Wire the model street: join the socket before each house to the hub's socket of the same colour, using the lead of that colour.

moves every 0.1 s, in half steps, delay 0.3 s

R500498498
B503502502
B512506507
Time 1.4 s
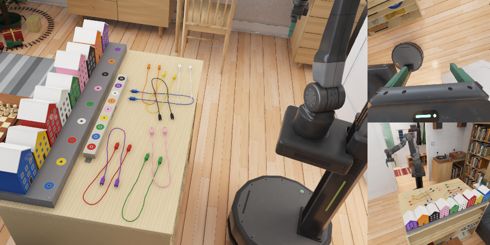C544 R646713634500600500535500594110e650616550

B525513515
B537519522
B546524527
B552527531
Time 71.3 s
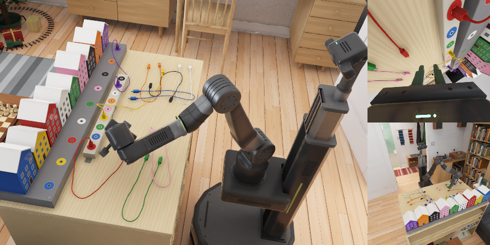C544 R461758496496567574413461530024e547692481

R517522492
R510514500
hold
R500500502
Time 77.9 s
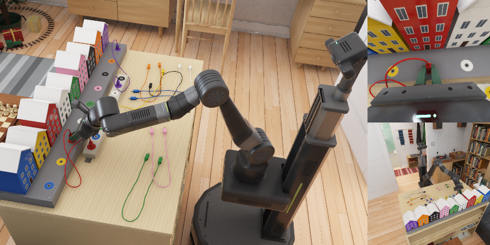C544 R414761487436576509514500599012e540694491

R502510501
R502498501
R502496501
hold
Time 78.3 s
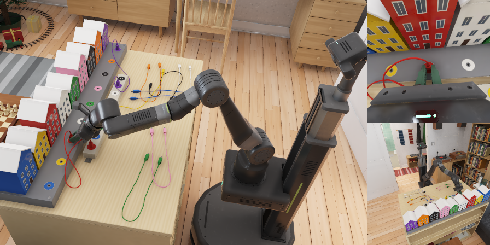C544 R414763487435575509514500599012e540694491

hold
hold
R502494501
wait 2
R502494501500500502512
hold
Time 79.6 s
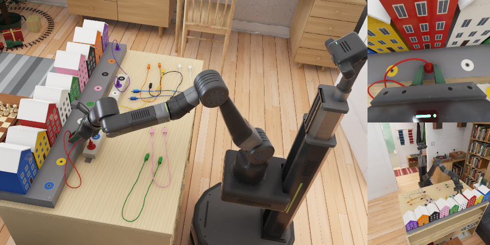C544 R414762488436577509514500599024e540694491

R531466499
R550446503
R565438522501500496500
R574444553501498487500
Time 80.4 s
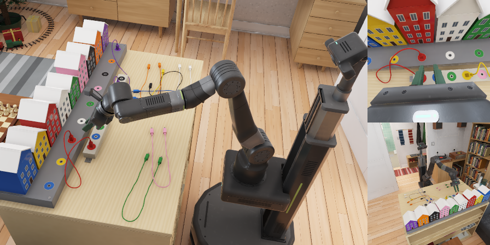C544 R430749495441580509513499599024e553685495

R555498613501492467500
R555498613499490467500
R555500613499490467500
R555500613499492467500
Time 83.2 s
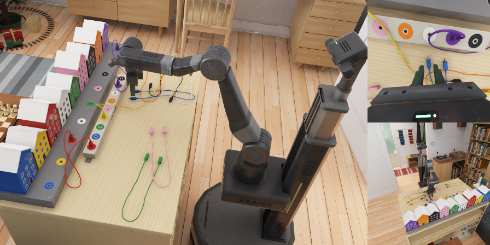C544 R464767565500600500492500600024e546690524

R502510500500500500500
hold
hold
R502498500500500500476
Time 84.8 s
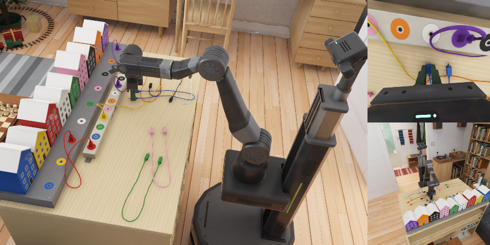C544 R464774564500600500492500600012e544691524

R544452426500472500500
R551462420500460500500
R555470419500450500500
R560476420500446500500
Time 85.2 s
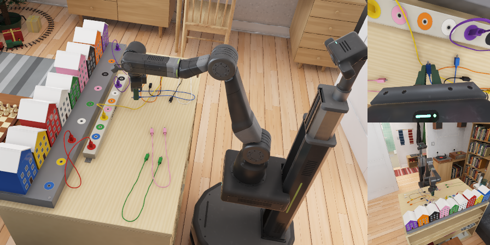C544 R470764554500600500482500598012e552686520

R564480422500444498500
R566488423500444498500
R569496426498444499500
R572506430498444500500
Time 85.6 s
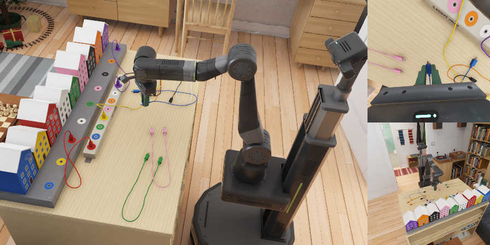C544 R482758537500600501448499585012e567679512

R575514433500444500500
R578520437500446500500
R576526439500448500500
R575534442500456498500
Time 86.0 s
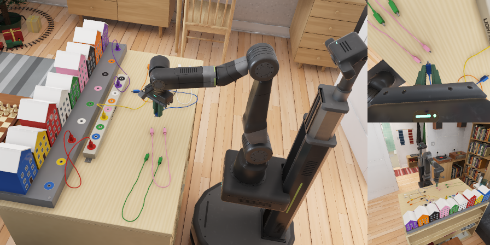C544 R497758521500600500418500557012e583675508

R571538442500464498500
R560542449498478500500
R545546457498488500500
R527540473
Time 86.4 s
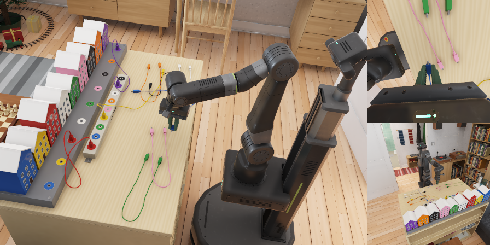C544 R513765508500600501403500524012e597673507

R512528489500498500512
R503514497
hold
hold
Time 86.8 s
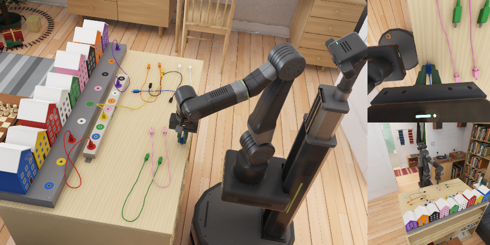C544 R521774501500600500401500516012e603673508

hold
hold
hold
hold
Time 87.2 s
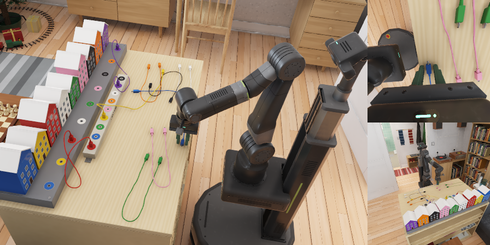C544 R521775500500600500401500516024e603673508

hold
hold
R499502502
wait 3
R500486500
R500468502
R502444516
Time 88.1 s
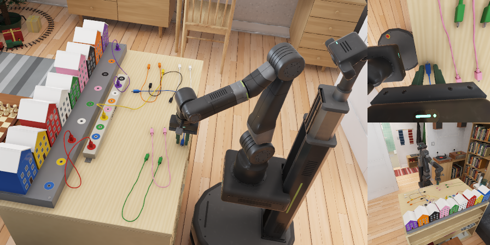C544 R521775501500600500401500516024e602673508

R504428536
R507436572
R507458603500498498500
R508482621500496498500
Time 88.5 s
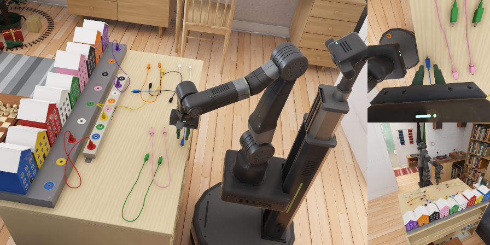C544 R521766503500600500401500516024e606673509

R509496625500494500500
R509500627502494500500
R509500627502494500500
R509502629502494500500
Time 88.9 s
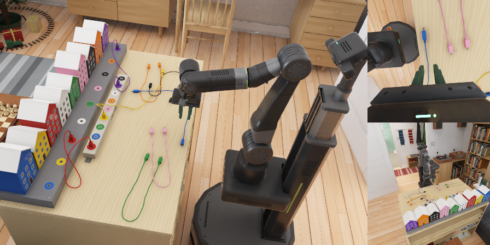C544 R523759525500600499401500514024e610674508

R509502629502494500500
R509502627502494500500
R509502627502494500500
R509502629502492500500
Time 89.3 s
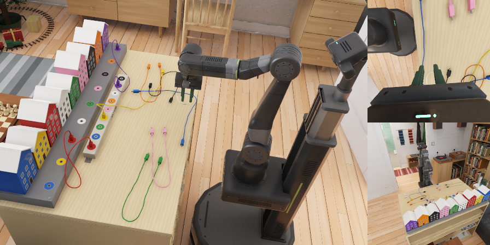C544 R525759552500600499400500509024e603673507

R509502629502492500500
R509502627502494500500
R509502627502494500500
R509502627502494500500
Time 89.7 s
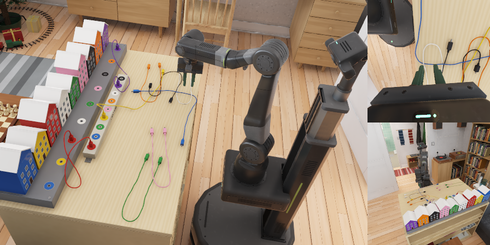C544 R527759579500600499400500504024e591674515

R509502627502496501500
R509504625502496501500
R509508619
R508520595
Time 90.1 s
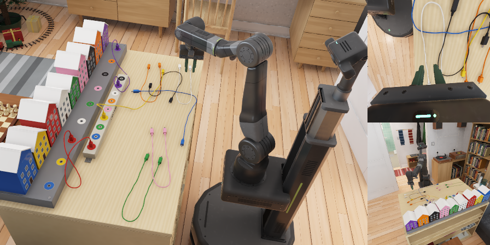C544 R529759606500600499400500500024e580678529

R505528565
R503524530
R502516508
R501508498
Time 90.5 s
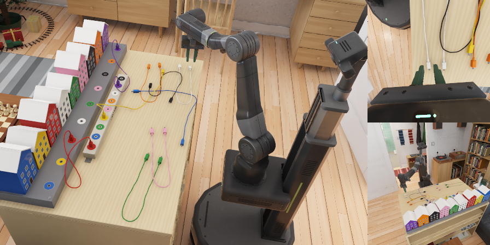C544 R530761627500600499400500499024e572685546

R500502498
hold
hold
hold
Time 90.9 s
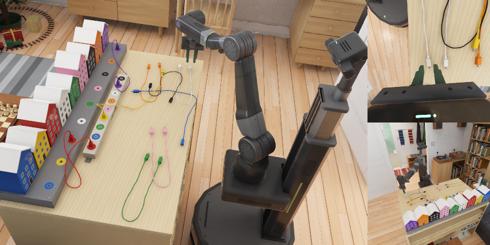C544 R531765631500600500400500499024e570687550

hold
hold
R501496496
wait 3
R503508497
R503518495
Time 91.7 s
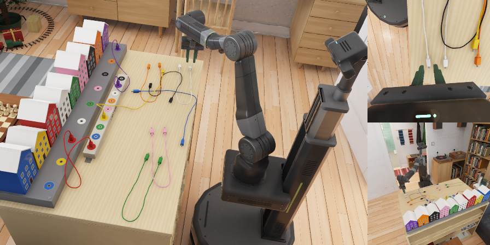C544 R530765631500600500400500499024e570686550

R501532496500498500500
R501542496
R501538498
R501524498
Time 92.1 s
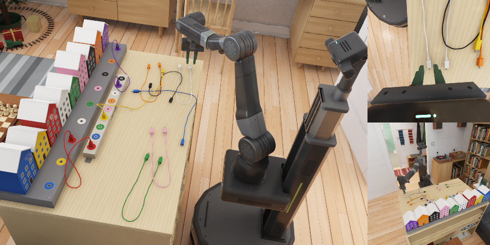C544 R531768631500600500400500499024e570687550

R501510498
hold
hold
R501498498500500500476
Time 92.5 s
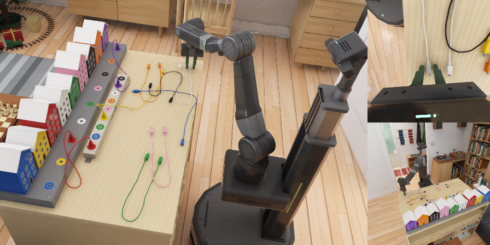C544 R531775631500600500400500498024e569688551

hold
hold
hold
hold
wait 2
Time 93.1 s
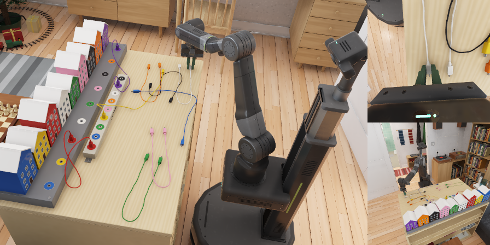C544 R531775630500600500400500498012e569688551

hold
R499484496
R500466490
R498442474500506500500
R497424453500514500500
R494412430500528500500
R490410412500542500500
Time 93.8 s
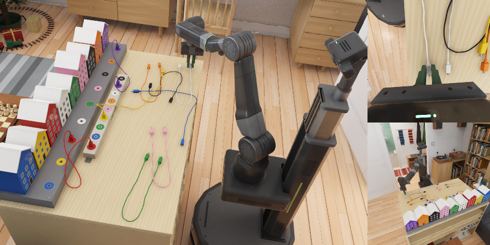C544 R530771629500600500400500498012e570687550

R488414404500562498500
R488420404498578499500
R487430407498586500500
R485438409500590500500
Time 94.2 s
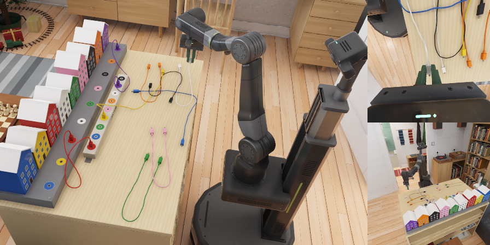C544 R529752614500600501403500523012e576681537

R481448408500592500500
R474458407498594500500
R468470407498594500500
R462482406498592500500
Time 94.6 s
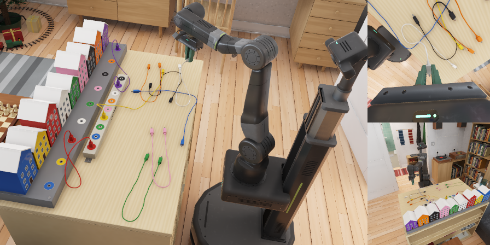C544 R525738594500600501436500577012e583676524

R456496406500592500500
R452508407500594500500
R448516409498594500500
R447520412499594502500
